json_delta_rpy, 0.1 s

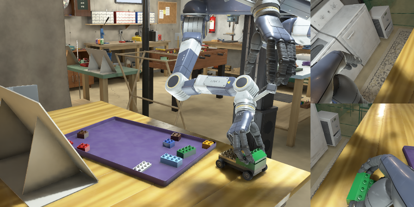R 298 334 1034, -6 53 -85, 99 12 1, 58, tips 16 9 124, 24 82 126, 6 82 125, -10 43 56, -22 42 51. L 405 402 1299, 15 -7 -99, -39 -92 1, 96, tips 15 12 123, 21 -106 124, 4 -106 125, -13 -107 122, -28 -104 102. Base. Camera 1008 854 1426, -54 -80 -27, -83 56 1

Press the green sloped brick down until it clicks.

{"right": {"position": {"x": 0.0, "y": 0.0, "z": -2.6}, "rotation": {"roll": 0.4, "pitch": 0.0, "yaw": 0.0}, "grip": 0.44}}
